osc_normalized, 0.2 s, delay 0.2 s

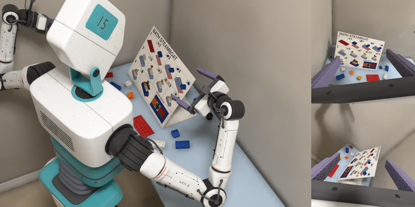R 410 -143 426, 25 90 -37, 90 -7 43, 128. L 304 364 459, 77 -47 -43, -30 -86 40, 128. Base. Camera -416 -740 1433, 50 45 -74, 69 -72 2

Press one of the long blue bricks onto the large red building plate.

[-0.008, -0.019, -0.250, -0.100, 0.059, -0.141, -0.37, 0.000, 0.000, 0.000, 0.000, 0.000, 0.000, -1.00, 0.000, 0.000, 0.000]
